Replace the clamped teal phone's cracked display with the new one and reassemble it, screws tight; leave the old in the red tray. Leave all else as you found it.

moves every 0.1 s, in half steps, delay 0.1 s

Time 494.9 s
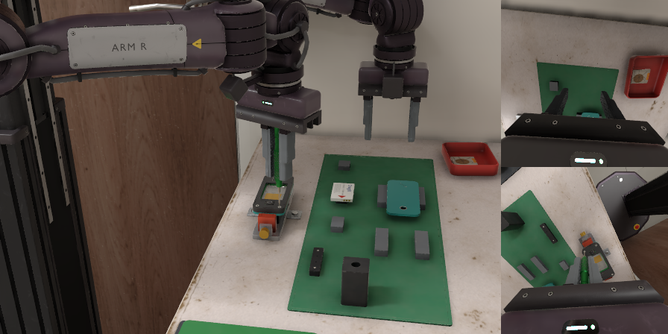C525 R506601458500600500408500540013e427541420 L556610509500600500598500480062e478539539

R496498500500384500500
R498498500500382500500e530502516
R498498500500382500500
R498500498500384500500
R498500498500384500500e512500506
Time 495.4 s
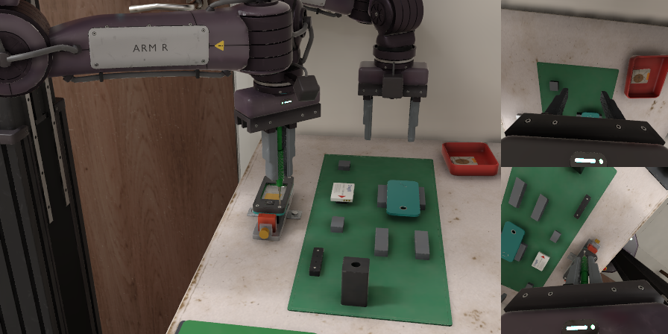C525 R506601458500600500424500435013e434541422 L556610509500600500598500480062e478538539

R498498500500382500500e500500504
R496498500500382500500e500500502
R496500498500382500500e502500498
R498500498500382500500e502500498
R498498500500382500500e504500500
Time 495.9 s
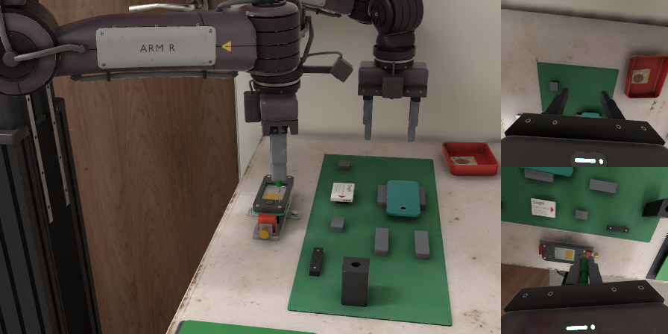C525 R506601458500600500525500403013e433541423 L556610509500600500598500480062e478538539

R498498500500384500500e508500502
R498502500502398500500
R498504500502420500500e516500496
R498502498500456500500
R498500498500486500500
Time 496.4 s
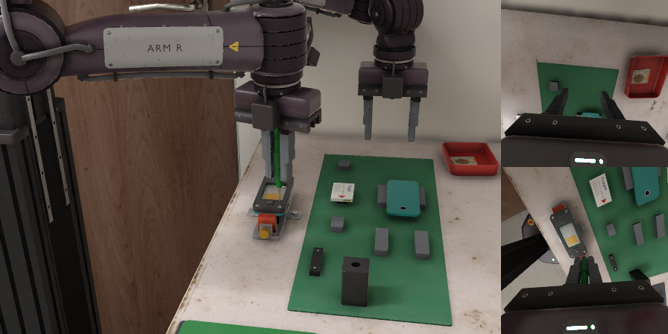C525 R506601458500600500592500461013e436541422 L556610509500600500598500480062e478538539

hold
hold
hold
R498502500500550500500
R498502500500600500500
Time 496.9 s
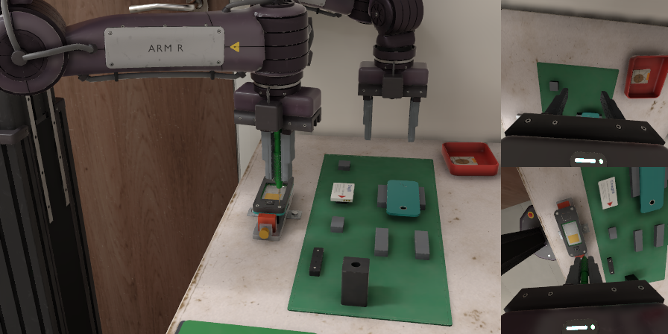C525 R506601458500600500591500458013e435541423 L556610509500600500598500480062e478538539

R496502500500618500500
R496502498500618500500
R496504498500618500500
R496504498500620500500
R496504498498620500500
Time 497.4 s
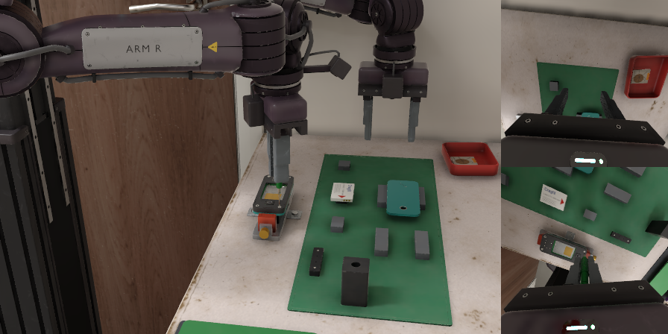C525 R506601458500600500505500400013e428541420 L556610509500600500598500480062e478538539

R498504498498620500500
R498504498500620500500
R496504498500622500500
R496504498500622500500
R496504498500620500500
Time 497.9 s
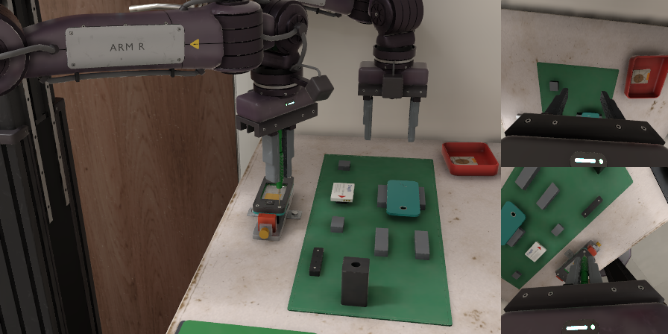C525 R506601458500600500412500453013e425540418 L556610509500600500598500480062e478538539

R498504498500620502500
R498504498500618502500
R496504498498620500500
R496504498498620500500
R496504498500620500500
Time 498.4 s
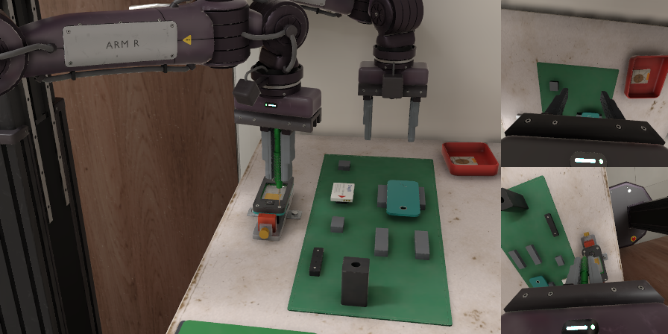C525 R506601458500600500419500559013e426540417 L556610509500600500598500480062e478538539

R496504498500620500500
R496504498500620500500e520504512
R498504498500620502500
R498504498500620502500
R496504498500620500500
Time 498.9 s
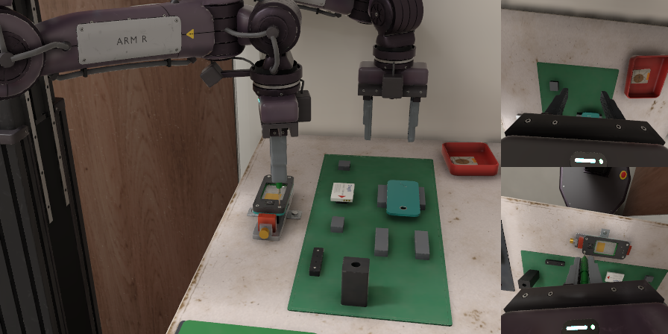C525 R506601458500600500519500598013e431541419 L556610509500600500598500480062e478538539

R496504498500620500500
R496504498500620500500
R496504498500620500500e510500514
R496504498500620500500e500500506
R496504498500620500500e496500506
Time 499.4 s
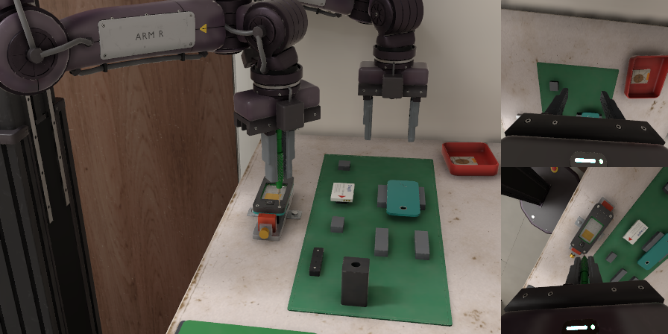C525 R506601458500600500597500526013e434541422 L556610509500600500598500480062e478539539

R496504498500620500500e498500508
R496504498500620500500e498500506
R498504498500620500500e498500506
R498504498500620500500e498500504
R498504498500610500500e498500504
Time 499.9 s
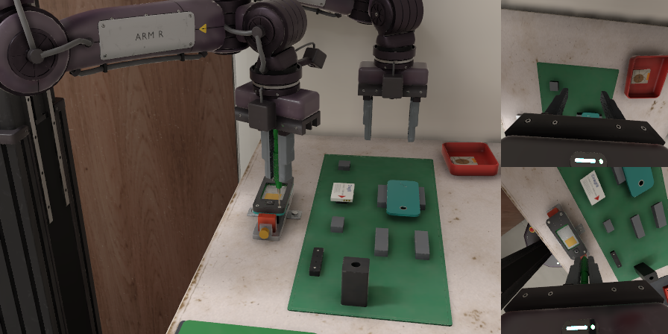C525 R506601458500600500565500424013e434541422 L556610509500600500598500480062e478539539

R498500498500554500500
R498496498500488500500
R498496500500432500500
R498496500500398500500
R498498498500386500500
